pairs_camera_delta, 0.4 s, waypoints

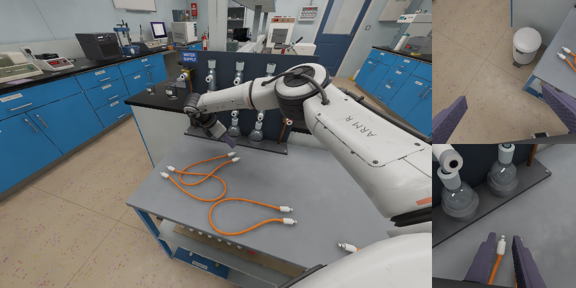R 65 -5 661, 52 46 72, 47 56 -69, 28. L -408 27 184, -16 45 88, 93 -23 29, 128. Base. Head -22 39. Camera 500, 0 -77 -64

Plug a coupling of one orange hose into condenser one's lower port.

R: position x=+0 y=+54 z=+44 rotation rx=+0.6 ry=+1.8 rz=+1.0 | L: position x=+0 y=+0 z=+0 | base forward=+0 left=+0 turn_left=+0.0
